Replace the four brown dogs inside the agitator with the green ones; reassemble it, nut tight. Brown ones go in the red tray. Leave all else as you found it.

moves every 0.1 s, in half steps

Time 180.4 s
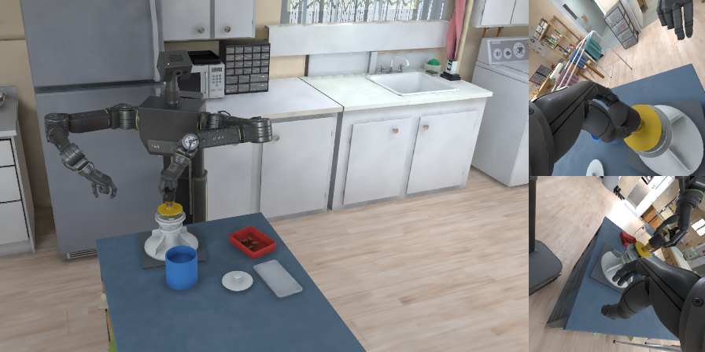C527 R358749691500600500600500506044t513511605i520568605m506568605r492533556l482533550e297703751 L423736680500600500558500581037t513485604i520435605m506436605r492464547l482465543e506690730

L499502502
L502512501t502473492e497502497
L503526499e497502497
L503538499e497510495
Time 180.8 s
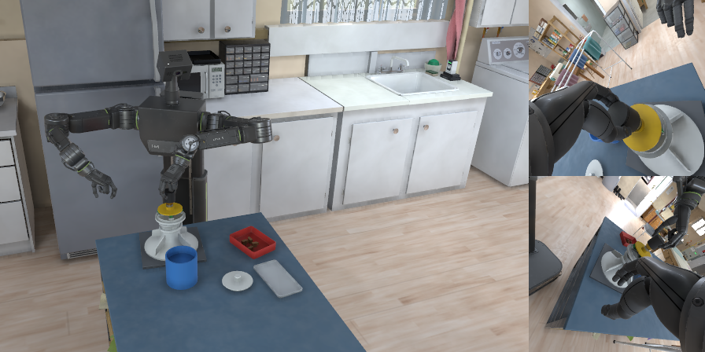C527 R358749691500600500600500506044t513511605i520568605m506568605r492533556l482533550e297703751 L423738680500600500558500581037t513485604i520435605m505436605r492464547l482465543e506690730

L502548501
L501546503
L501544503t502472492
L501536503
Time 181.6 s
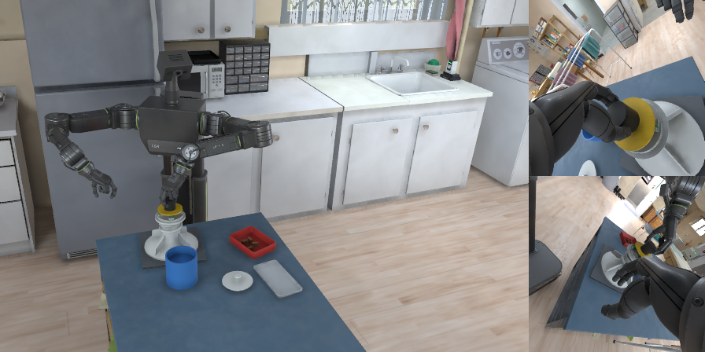C527 R358749691500600500600500506044t513511605i520568605m506568605r492533556l482533550e297703750 L423747680499600499558501581036t512485604i519436605m505437605r492464547l482465543e506694729

Lt503469490i499517496m500514496
Lt503467489i499518496m500515496
Lt504464487i498519495m500516495
Lt503472492i498515497m500512497
L499506502t501490498i499505499m500504499
L499502502t500501500i500499500m500499500
L501500503t500501500i500499500m500499500
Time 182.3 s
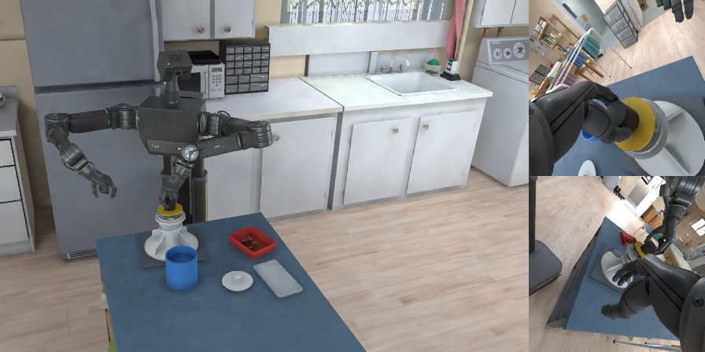C527 R358749691500600500600500506044t513511605i520568605m506568605r492533556l482533550e297703750 L423747680499600500558500582038t512487604i520435605m505436604r492464547l482465543e506694729

L501498503t500501500i500498500m500498500
Lt500501500i500498500m500498500
L501492504t500506500i500494500m500495500r500501501l500501501
L499478504t501509500i500492500m500492501r500502503l500500502
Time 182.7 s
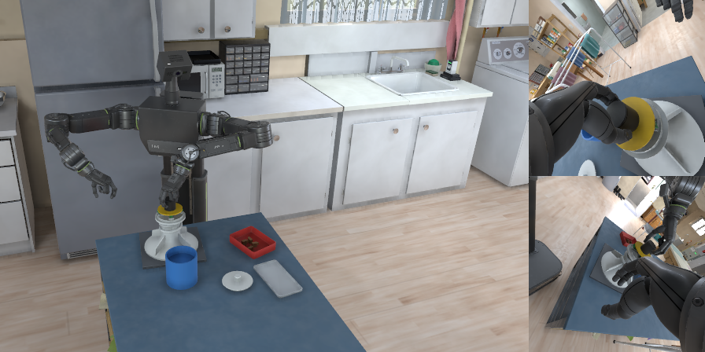C527 R358749691500600500600500506044t513511605i520568605m506568605r492533556l482533550e297703751 L424747680500600500558500581047t512491604i520431605m505432604r492465548l481465543e506694729

L502462501t501507500i500494500r500501505l500501503
L507440492497502501500t500503500r500501504l501502503
L518430476495508503500l501502504
L544450443491518508500r500500502l500500503e522500517
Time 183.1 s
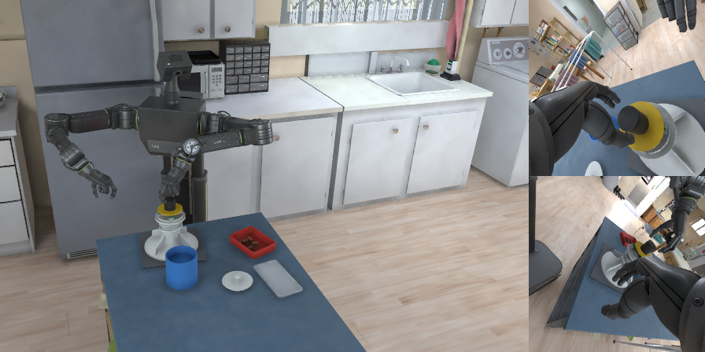C527 R358749691500600500600500506044t513511605i520568605m506568605r492533556l482533550e297703751 L424740678499600499559501581057t512496604i520426605m505427605r492466552l482467547e507692730

L569486409486530512500t500499500r500500502l500500502
L588528381481536519500l500500502
L598558370478538522500r500500502
L598584370476538522500
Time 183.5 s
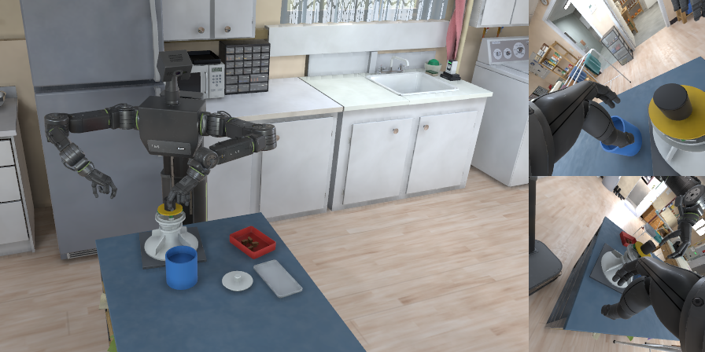C527 R358749691500600500600500506044t513511605i520568605m506568605r492533556l482533550e297703751 L436742660489599493573513567056t512495604i520426605m505426605r492466555l482467550e511698732

L595602375476536522500
L587618387478532522500
L575622402481528521500
L560612425486520519500
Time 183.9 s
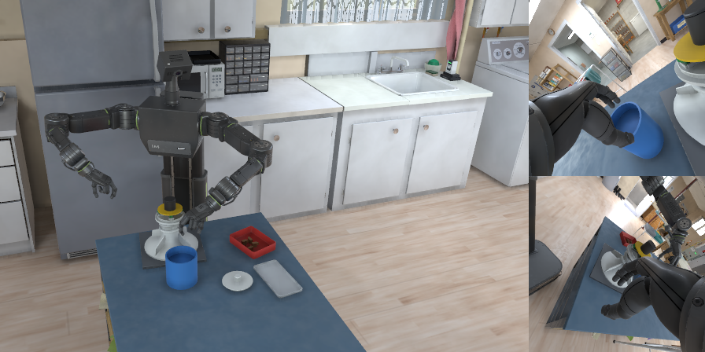C527 R358749691500600500600500506044t513511605i520568605m506568605r492533556l482533550e297703751 L449758643476596486581528552056t512495604i520426605m505426605r492466555l482467550e508714729

L542590448489514515500
L524558472493508510500
hold
L503512499
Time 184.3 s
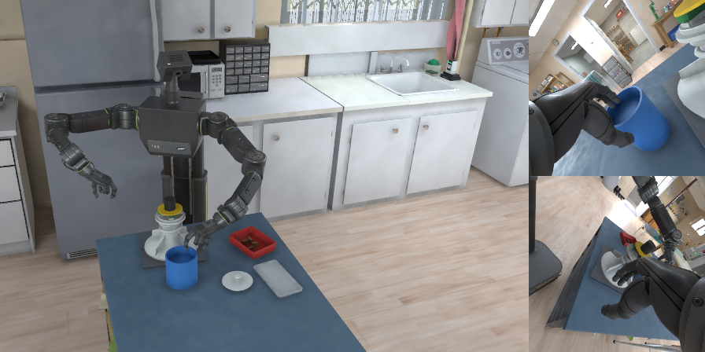C527 R358749691500600500600500506044t513511605i520568605m506568605r492533556l482533550e297703751 L453767637470594484582534547056t512495604i520426605m505426605r492466555l482467550e501724725

hold
hold
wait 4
L499496504
hold
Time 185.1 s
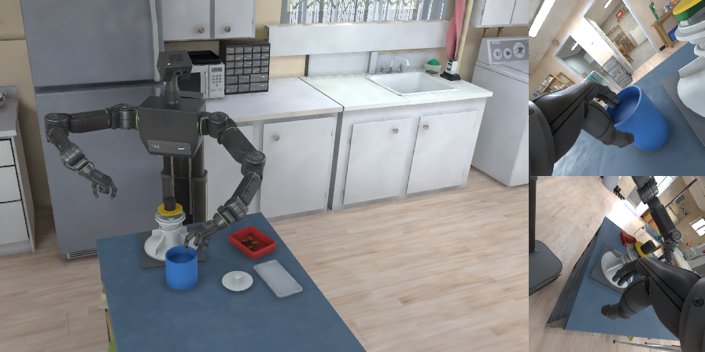C527 R358749691500600500600500506044t513511605i520568605m506568605r492533556l482533550e297703751 L453768637470594483582534547056t512495604i520426605m505426605r492466555l482467550e501725725

hold
L499498504
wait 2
L501514504t500497500i500503500m501503500
L503528503t500494500i500506500m501505500
L503540503
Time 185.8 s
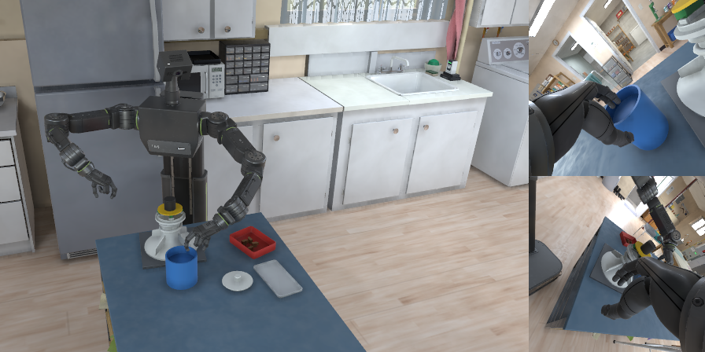C527 R358749691500600500600500506044t513511605i520568605m506568605r492533556l482533550e297703751 L453768637470594483582534547054t513494604i520428605m505428605r492466555l482467550e500725725

L501544503t500495500i500505500m500505500
L499536502t500495500i500505500m500505500e482514492
L501526503i500505500m500505500
Lt500496500i500505500m500505500
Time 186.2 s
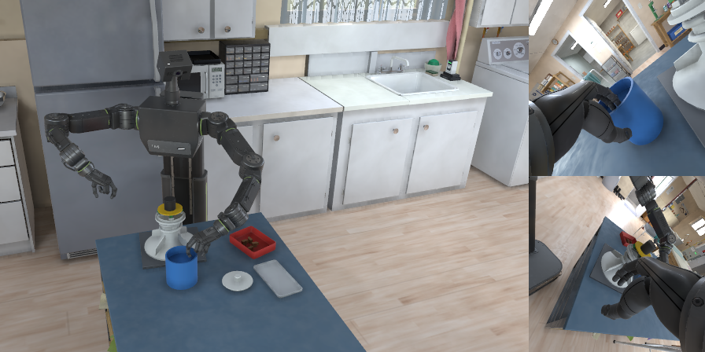C527 R358749691500600500600500506044t513511605i520568605m506568605r492533556l482533550e297703751 L453775637470594483581534547039t513487604i520435605m506435605r492466555l482467550e499728725

Lt500496500i500505500m500505500
Lt500496500i500505500m500505500
Lt500496500i500505500m500505500
Lt500496500i500504500m500505500
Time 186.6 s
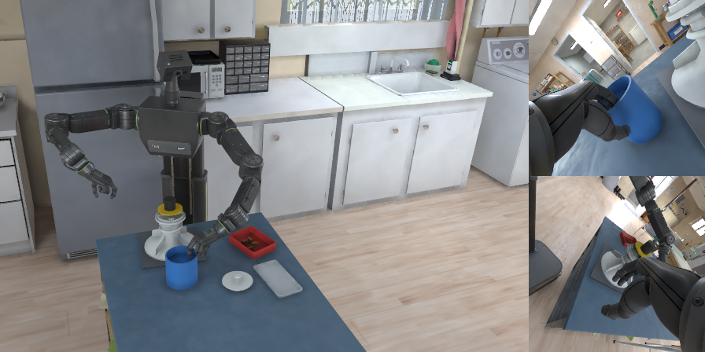C527 R358749691500600500600500506044t513511605i520568605m506568605r492533556l482533550e297703751 L453776637470594483582534547029t513482604i520441605m506441605r492466555l482467550e498728725

Lt500496500i500504500m500505500
Lt500496500i500505500m500505500
Lt500496500m500506500
Lt500496500i500505500m500506500
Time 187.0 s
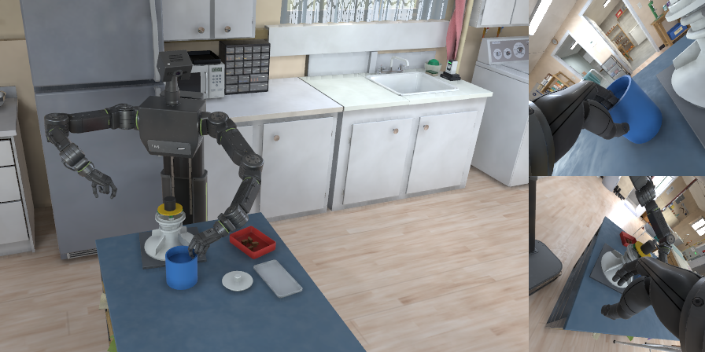C527 R358749691500600500600500506044t513511605i520568605m506568605r492533556l482533550e297703751 L453776637470594483582534547019t513478604i520447605m506447606r492466555l482467550e498728725

Lt500496500i500505500m500506500
Lt500496500i500505500m500506500
Lt500495500i500505500m500504500
Lt500495500i500505500m500500499
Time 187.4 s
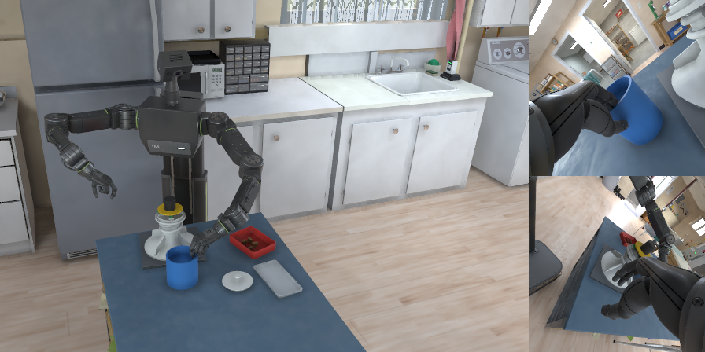C527 R358749691500600500600500506044t513511605i520568605m506568605r492533556l482533550e297703751 L453776637470594483582534547008t513473605i520452605m506454606r492466555l482467550e498728725

Lt500495500i500505500
Lt500495500i500505500
Lt500495500i500501499
Lt501491496i498506497m499504498
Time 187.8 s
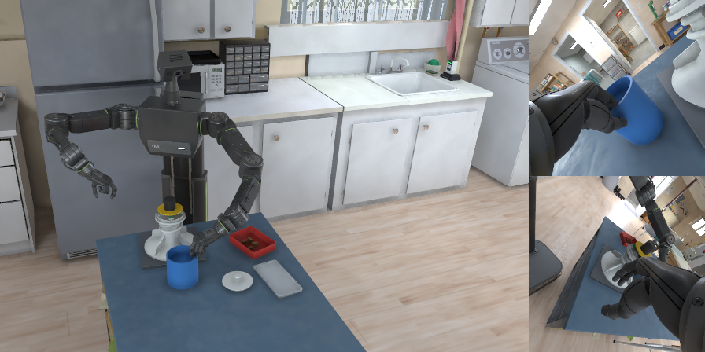C527 R358749691500600500600500506044t513511605i520568605m506568605r492533556l482533550e297703751 L453776637470594483582534547003t513470605i521455606m506452605r492466555l482467550e498728725

Lt503473487i495515493m499513494r500500498l500500498
L499490504t506462473i493522487m498520488l501500498
L499476504t507460470i492523486m498520487r500500497
L497456510t508460470i491521488m496521486l501500498
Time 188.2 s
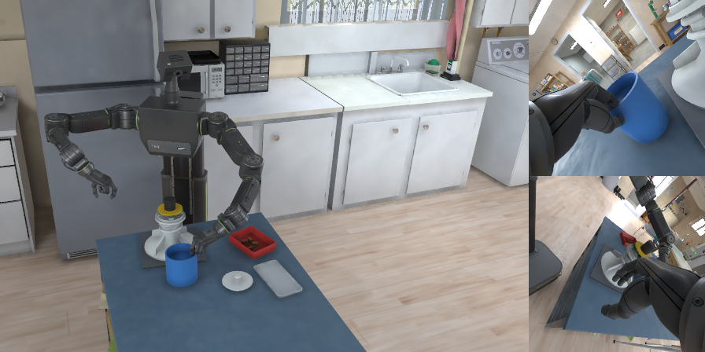C527 R358749691500600500600500506044t513511605i520568605m506568605r492533556l482533550e297703751 L453776637470594483582534547000t511465603i521459604m506454605r492466553l482467548e499728725

L495436515498502499500t510461471m497523485r500500498
L491410527i493522487r500500498l500500498
L488388536497504501500r500500498l500500498
L485372546499504502500e547440523
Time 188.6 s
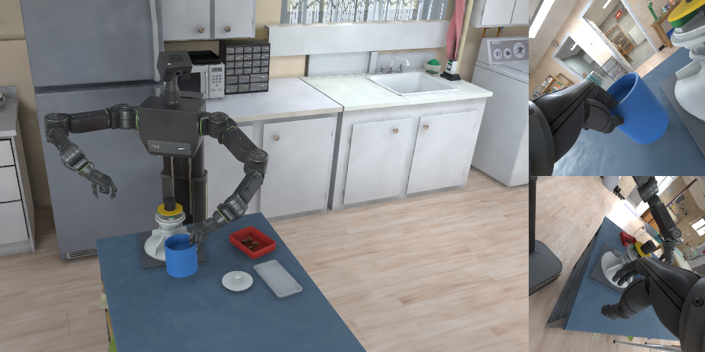C527 R358749691500600500600500506044t513511605i520568605m506568605r492533556l482533550e297703751 L452764640471594483582534546000t510465603i520458605m506454605r492466551l482467546e504722727

L484366551499506502500t511461471m498523484r500500498l500500498e543432522
L480364555499506502500
L479364558499506502500
L478364562499508502500r500499499l500499499
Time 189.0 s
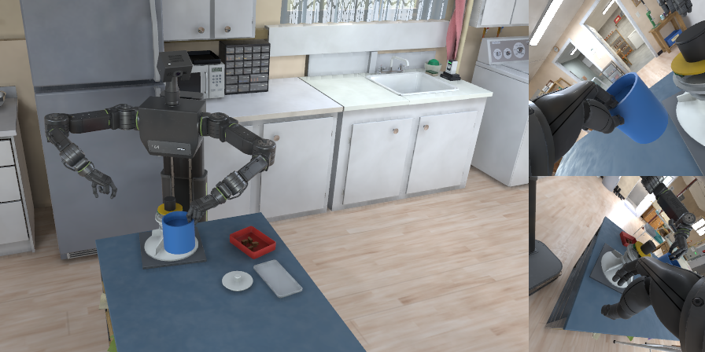C527 R358749691500600500600500506044t513511605i520568605m506568605r492533556l482533550e297703751 L450747646470594483583535544000t510465603i520458605m505454605r492466549l482467544e511712731

L478366569499508502500
L476372574499508502500
L472376581499508502500e523452526
L468388593500510500500t512461471m498523483r499499499l500499499
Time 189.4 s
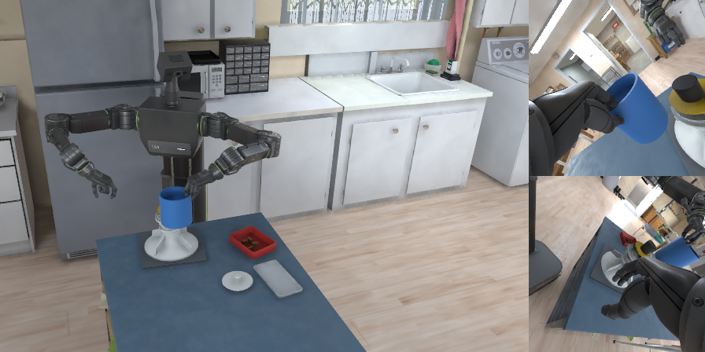C527 R358749691500600500600500506044t513511605i520568605m506568605r492533556l482533550e297703751 L446725657469594484585535540000t510465603i520458605m505454605r492465548l482466543e516705736

L465404604502512501500
L460430617503514499500
L458458623503514499500
L460496611503514499500
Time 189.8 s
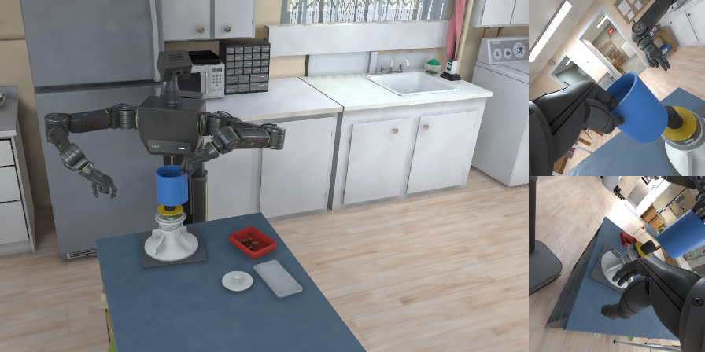C527 R358749691500600500600500506044t513511605i520568605m506568605r492533556l482533550e297703751 L440713673469594486587534535000t511465603i520458605m505454605r491465547l482465543e520700741

L469532589
L480558557e518516523
L490570530e513518517
L496568513
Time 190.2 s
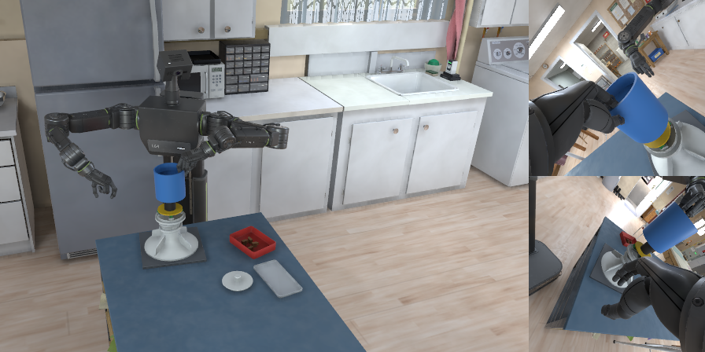C527 R358749691500600500600500506044t513511605i520568605m506568605r492533556l482533550e297703751 L437719684469594488589534532000t511465603i520458605m505454605r491465547l482465543e523702746

L498556506501502503500
L499536504
L499518504
Lt512461471m498524482r500499500
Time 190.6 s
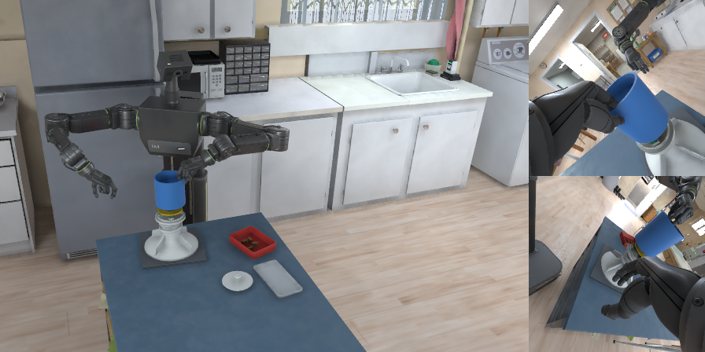C527 R358749691500600500600500506044t513511605i520568605m506568605r492533556l482533550e297703751 L436727685468594489589534531000t511465603i520458605m505454605r491465547l482465543e524705746

hold
hold
hold
L500502494
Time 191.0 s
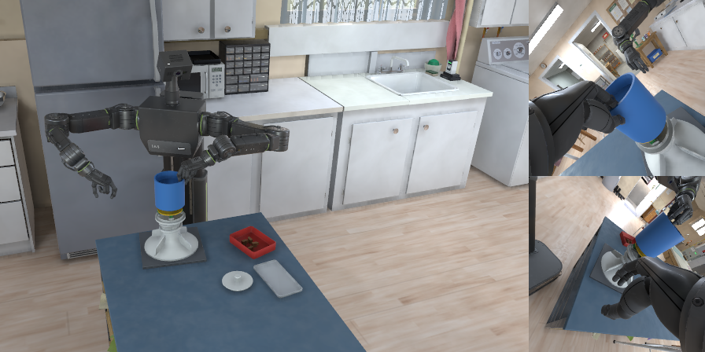C527 R358749691500600500600500506044t513511605i520568605m506568605r492533556l482533550e297703751 L436727685468594489589534531000t512466603i520458605m505455605r491464547l482465543e524705747

L500508487
L499516483
L499522485
L499526491
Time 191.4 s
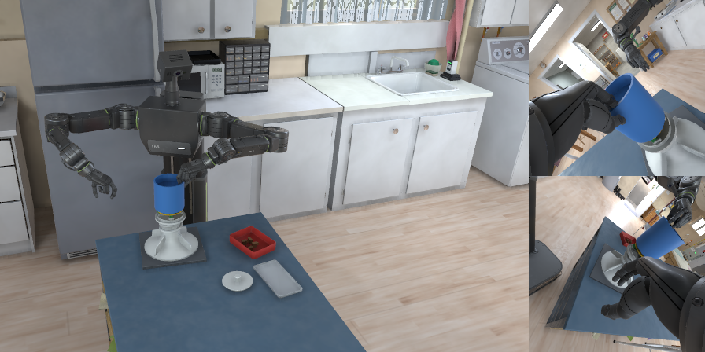C527 R358749691500600500600500506044t513511605i520568605m506568605r492533556l482533550e297703751 L436729682468594489589534531000t512466603i520458605m505455604r491464547l482465543e523705745

L499526496
L500520500t511461471i493524486m498522483
hold
hold
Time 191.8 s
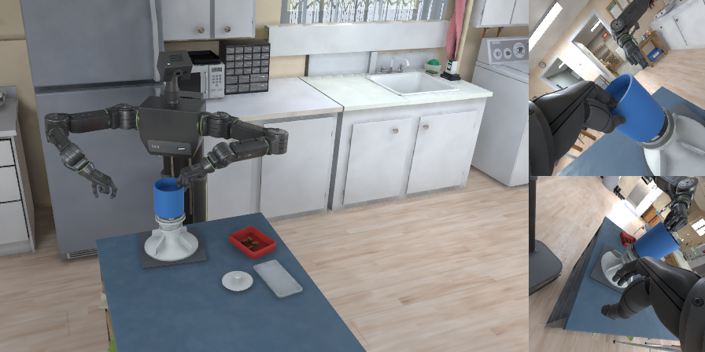C527 R358749691500600500600500506044t513511605i520568605m506568605r492533556l482533550e297703751 L436733681468594489589534531000t513466604i520457605m505455604r491464547l482465543e523707745

hold
hold
hold
L499512504
L499526504
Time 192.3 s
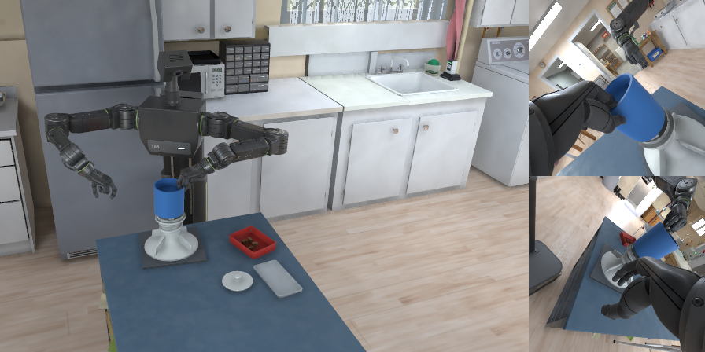C527 R358749691500600500600500506044t513511605i520568605m506568605r492533556l482533550e297703751 L436734681468594489589534531000t513466604i520458605m505455604r491464547l482465543e523707745

L499532504
L499530502
L499520502
hold
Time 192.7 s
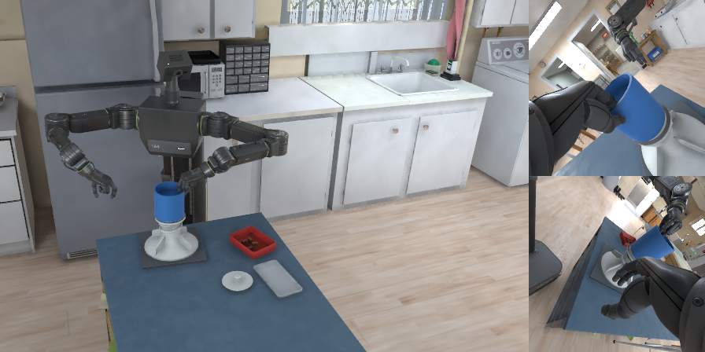C527 R358749691500600500600500506044t513511605i520568605m506568605r492533556l482533550e297703751 L437737681468594489588534531000t513466603i520457605m505455604r491464547l482465543e523708745

L499510504
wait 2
L499502502
L499494504
L497486503
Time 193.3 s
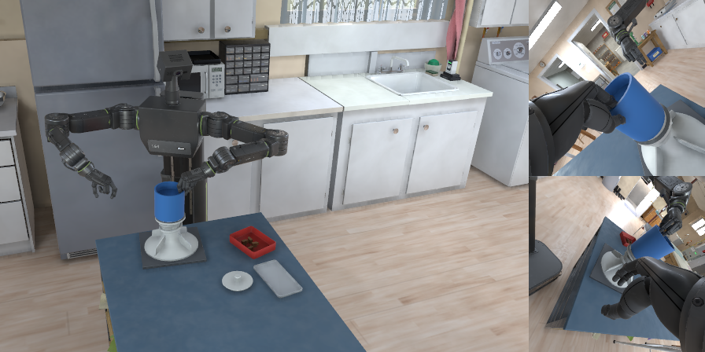C527 R358749691500600500600500506044t513511605i520568605m506568605r492533556l482533550e297703750 L437737681468594489589534531000t513466603i520457605m505455604r491464547l482465543e523708745

L497480503
hold
L499484504
hold
